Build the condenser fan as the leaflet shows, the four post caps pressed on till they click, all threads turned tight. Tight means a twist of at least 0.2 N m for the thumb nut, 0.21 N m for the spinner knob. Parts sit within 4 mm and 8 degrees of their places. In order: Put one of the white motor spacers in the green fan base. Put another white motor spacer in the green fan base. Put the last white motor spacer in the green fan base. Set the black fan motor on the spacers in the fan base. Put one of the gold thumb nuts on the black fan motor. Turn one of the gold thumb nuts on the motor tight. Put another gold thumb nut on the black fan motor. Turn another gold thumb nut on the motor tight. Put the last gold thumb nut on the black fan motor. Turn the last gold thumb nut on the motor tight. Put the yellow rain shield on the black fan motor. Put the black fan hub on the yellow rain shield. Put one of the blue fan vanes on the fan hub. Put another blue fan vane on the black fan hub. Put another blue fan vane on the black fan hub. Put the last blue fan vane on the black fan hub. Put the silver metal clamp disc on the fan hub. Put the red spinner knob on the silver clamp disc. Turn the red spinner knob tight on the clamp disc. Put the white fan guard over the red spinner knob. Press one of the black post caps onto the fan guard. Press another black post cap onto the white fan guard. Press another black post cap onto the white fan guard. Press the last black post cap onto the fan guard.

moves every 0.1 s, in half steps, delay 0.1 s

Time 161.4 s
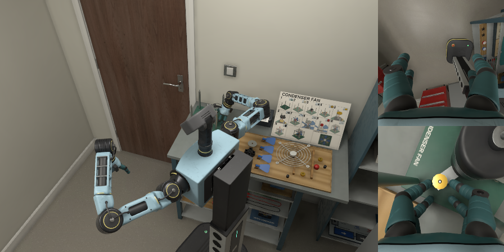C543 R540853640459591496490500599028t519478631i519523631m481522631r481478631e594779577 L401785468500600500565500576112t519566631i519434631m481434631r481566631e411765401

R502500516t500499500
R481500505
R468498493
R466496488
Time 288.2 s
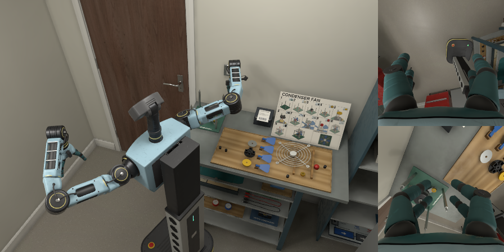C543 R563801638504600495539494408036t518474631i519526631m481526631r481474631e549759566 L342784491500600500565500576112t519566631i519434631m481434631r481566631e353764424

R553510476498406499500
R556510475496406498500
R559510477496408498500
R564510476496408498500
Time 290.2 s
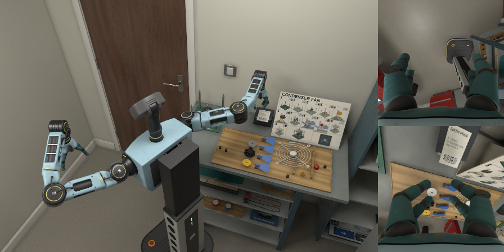C543 R604805613509600499599491491036t518474631i519526631m481526631r481474631e558763550 L343784505500600500574500568112t519566631i519434631m481434631r481566631e345764437

B499501431
B499501425
B500500422
B500500422
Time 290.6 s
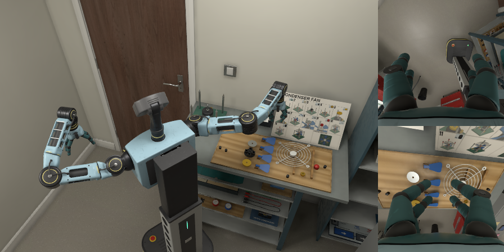C543 R626805578509600498595491470036t518474631i519526631m481526631r481474631e567763526 L347784530500600500586500550112t519566631i519434631m481434631r481566631e334764463

B500500423
B499501427
B499501432
B500501440
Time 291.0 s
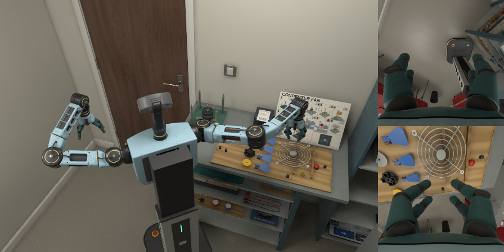C543 R639805540508600496586491450036t518474631i519526631m481526631r481474631e571763502 L357784553500600500595500530112t519566631i519434631m481434631r481566631e330764490

B500500449
B500500460
B500500472
B500500485
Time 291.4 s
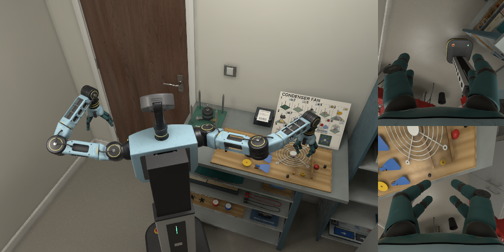C543 R643805517507600495579491440036t518474631i519526631m481526631r481474631e570763488 L364784565500600500598500518112t519566631i519434631m481434631r481566631e330764506

hold
hold
hold
hold
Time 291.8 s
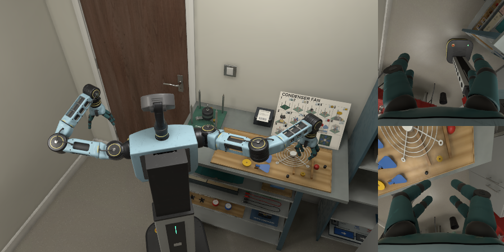C543 R643805515507600495579491439036t518474631i519526631m481526631r481474631e570763487 L365784566500600500598500518112t519566631i519434631m481434631r481566631e330764507

hold
R502518501
R506540502
R509572504
R515600506
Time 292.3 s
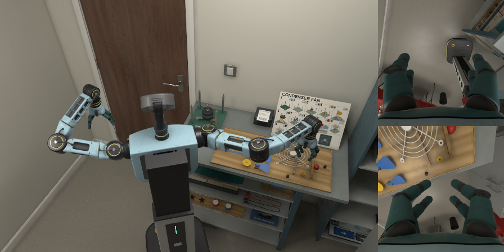C543 R644811516507600495579491439036t518474631i519526631m481526631r481474631e571765487 L365784566500600500598500518112t519566631i519434631m481434631r481566631e330764507

R519622508
R520634510e517554518
R518634509500500500500e517560522 Le500500500
R518628509
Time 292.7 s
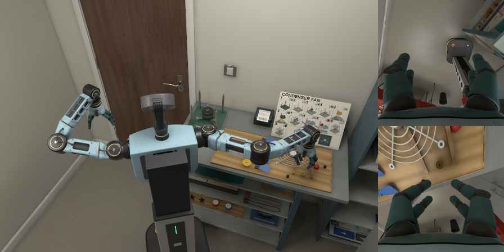C543 R647832517506600495579492439036t518474631i519526631m481526631r481474631e574773490 L365784566500600500598500518112t519566631i519434631m481434631r481566631e330764507

R514604508
R510578506
R506546502
hold
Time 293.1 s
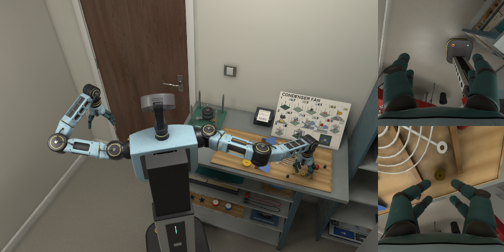C543 R649847519506600495579492439036t518474631i519526631m481526631r481474631e576780494 L365784566500600500598500518112t519566631i519434631m481434631r481566631e330764507

hold
hold
hold
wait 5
R498512499
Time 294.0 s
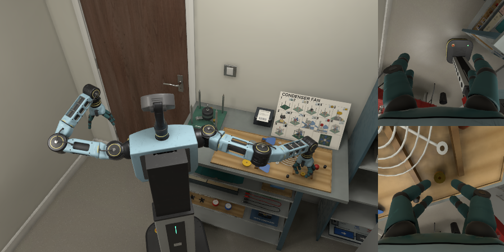C543 R650848518507600495579491439036t518474631i519526631m481526631r481474631e576780494 L365784566500600500598500518112t519566631i519434631m481434631r481566631e330764507

R498524499
R498536499
R498540499
R498534499
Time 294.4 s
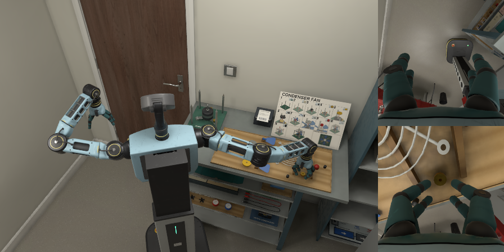C543 R650853518507600495579491439036t518474631i519526631m481526631r481474631e576782495 L365784566500600500598500518112t519566631i519434631m481434631r481566631e330764507

R498526499
hold
hold
hold
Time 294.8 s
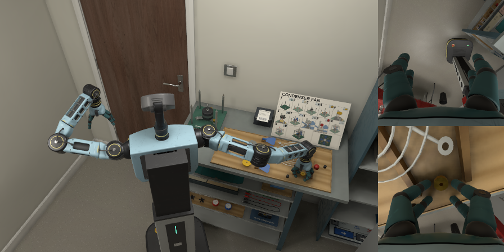C543 R649857518507600495579491439036t518474631i519526631m481526631r481474631e576783496 L365784566500600500598500518112t519566631i519434631m481434631r481566631e330764507

Rt500505500i500494500m500494500r500506500
Rt500502500i500495499m500496499r500504499
Rt500510497i500483495m500484495r500516495
Rt500504500i500495500m500495500r500504500
Ri500497501r500502501
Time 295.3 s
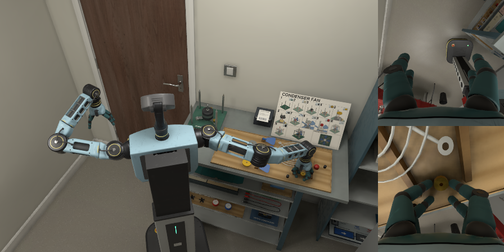C543 R649857518507600495579491439024t518479630i519519630m481518629r481483629e576783496 L365784566500600500598500518112t519566631i519434631m481434631r481566631e330764507

Rt500498501i500503501m500500502r500500502
Rt500504499i500492498m500495499r500505499
Rt500514495i500477490m500480491r500520491
Rt500523489i500465481m500469482r500531482
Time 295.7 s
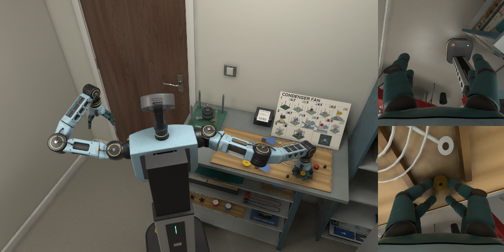C543 R649856518507600495579491439024t518479631i519519631m481515630r481485630e576783496 L365784566500600500598500518112t519566631i519434631m481434631r481566631e330764507

Rt500524489i500466480m500472483r500528483
Rt500524489i500466481m500478487r500522487
R498494499i500465480
R498488499
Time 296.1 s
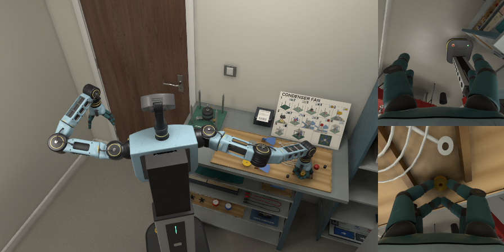C543 R649857518507600495579491439019t518482629i519517630m481505626r481495626e576783496 L365784566500600500598500518112t519566631i519434631m481434631r481566631e330764507

R498478499r500521487
R498468499t500522491i500467481m500480487r500520487
R498458499e494488489
R499452497t500521491i500468482m500481488r500519488
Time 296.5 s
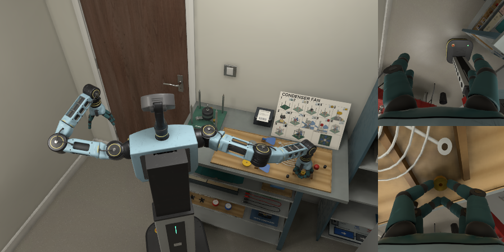C543 R649853518507600495579491439019t518482630i519517630m481505627r481495626e576781495 L365784566500600500598500518112t519566631i519434631m481434631r481566631e330764507

R498454499t500520492i500468483m500482489r500518489
R499462497i500469484
Rm500483489
R500488500i500470484m500483490r500517490
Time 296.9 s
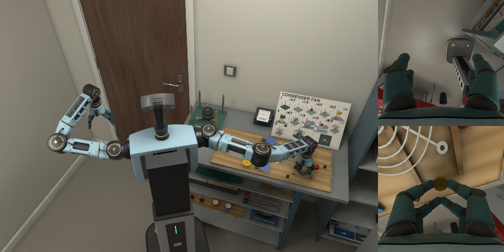C543 R649846518507600495579491439019t518482630i519517630m481505627r481495627e575779494 L365784566500600500598500518112t519566631i519434631m481434631r481566631e330764507

hold
hold
Rt500519492i500470485m500484490
hold
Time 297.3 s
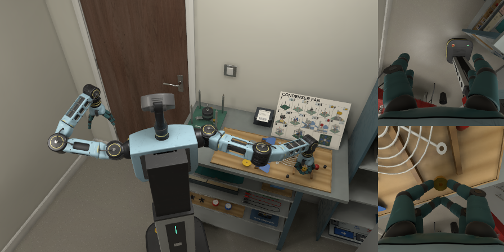C543 R650845518507600495579491439019t518482630i519517630m481505627r481495627e575779494 L365784566500600500598500518112t519566631i519434631m481434631r481566631e330764507

R491496507500502500500t500518493r500516491
R480490522500506500500i500471485
R461480547501512498500
R442470574501518498500
R427462595502526501500e496484490
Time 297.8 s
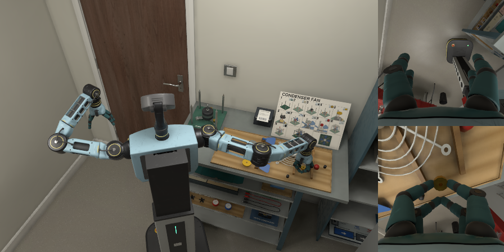C543 R646844523507600494576491436020t518482630i519517630m481505627r481494627e574777492 L365784566500600500598500518112t519566631i519434631m481434631r481566631e330764507

R416458606502532501500e500486496
R413456613501538503500e503488510
R413458613502540501500e508488516
R413458613501544503500e513490527
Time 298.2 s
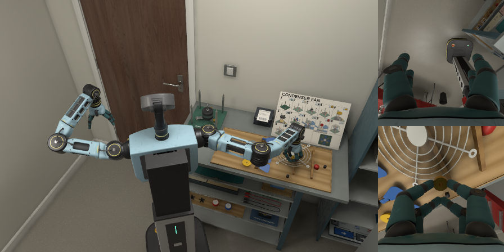C543 R633837540506600494563491423020t518482630i519517630m481505627r481494627e574774492 L365784566500600500598500518112t519566631i519434631m481434631r481566631e330763507

R414458610502546501500e519494538
R414458610501546503500
R417458609501548503500
R417458609502548501500
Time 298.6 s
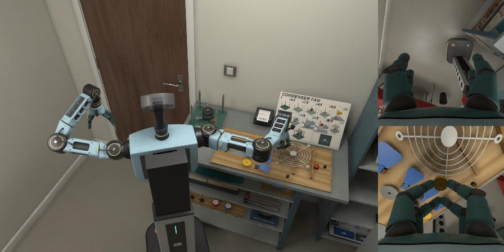C543 R619830559504600493542491410020t518482630i519517630m481505627r481494627e577773498 L365784566500600500598500518112t519566631i519434631m481434631r481566631e330763507

R417458609500550500500e522500567
R416460606500550500500e521502576
R418460607502550501500e520506584
R418460605502548501500
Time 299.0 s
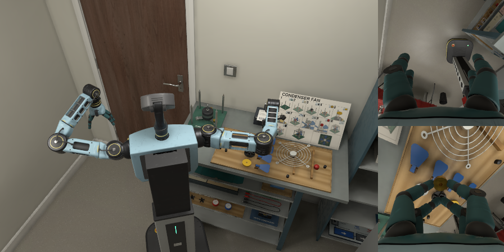C543 R605824577503600492515491401020t518482630i519517630m481505627r481494627e581773510 L365785566500600500598500518112t519566631i519434631m481434631r481566631e330764507

R418458607502548501500
R416458606502546501500
R415458608502546501500
R412458609502544501500
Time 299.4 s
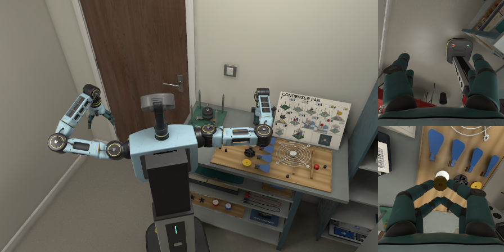C543 R592817595500600492488492401020t518482630i519517630m481505627r481494627e583773526 L365784566500600500598500518112t519566631i519434631m481434631r481566631e330764507

R412456609500542500500
R412456609500538500500
R415458608501534498500
R424462596503528499500
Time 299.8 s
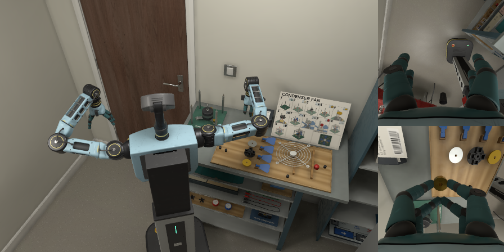C543 R578810613498600492465492407020t518482630i519517630m481505627r481494627e579774546 L365784566500600500598500518112t519566631i519434631m481434631r481566631e330764507

R436468578503520499500e462492584
R455478551502512501500
R476486527
hold
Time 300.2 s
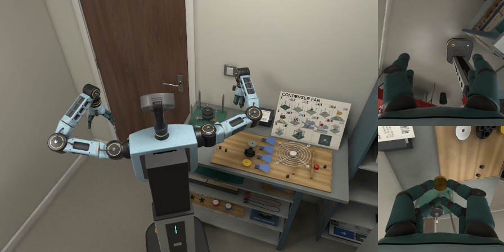C543 R568805626497600492455492411020t518482630i519517630m481505627r481494627e574773557 L365785566500600500598500518112t519566631i519434631m481434631r481566631e330764507

hold
hold
hold
R499498497501500498500
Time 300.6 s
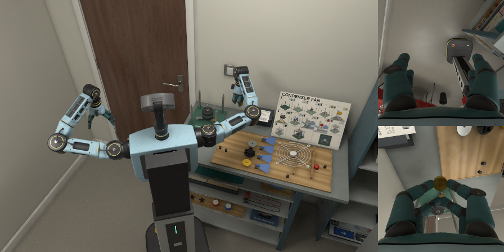C543 R567805627497600493454492411020t518482630i519517630m481505627r481494627e574773558 L365784566500600500598500518112t519566631i519434631m481434631r481566631e330764507

hold
B501502500
B505509500
B511520499
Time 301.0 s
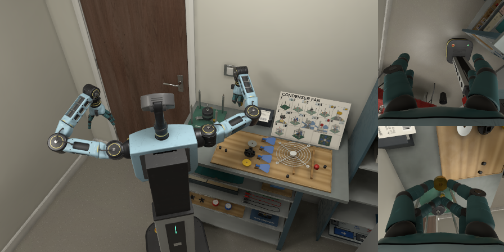C543 R567805627497600493454493411020t518482630i519517630m481505627r481494627e572773558 L364784566500600500598500518112t519566631i519434631m481434631r481566631e328764508

B518530499
B523539499
B527547500
B530552499
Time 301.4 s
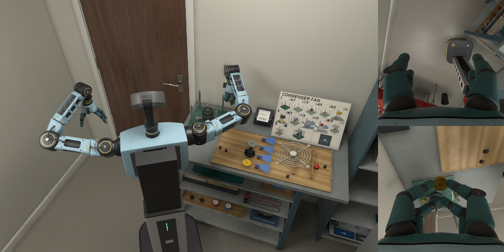C543 R549805633498600493454493412020t518482630i519517630m481505627r481494627e555772564 L346785573500600500598500517112t519566631i519434631m481434631r481566631e311764514

B532556499
B533557499
B533557499
B532555499
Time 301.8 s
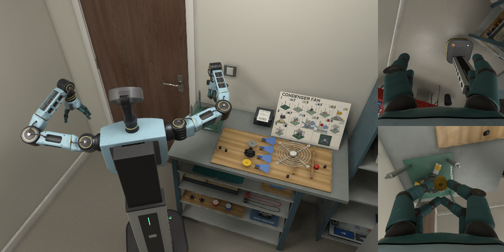C543 R523805643498600493454493412020t518482630i519517630m481505627r481494627e530773573 L320785583500600500599500517112t519566631i519434631m481434631r481566631e285764524

B530551499
B526545499
B521537499
B516527500
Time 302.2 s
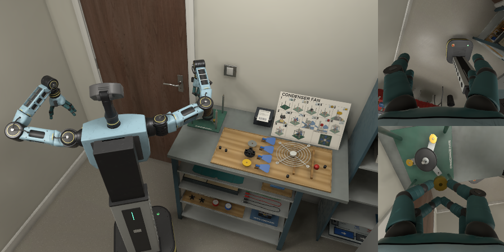C543 R501805650498600493453493412020t518482630i519517630m481505627r481494627e509773580 L298785591500600500599500517112t519566631i519434631m481434631r481566631e264764532

B510517500
B504508500
hold
hold
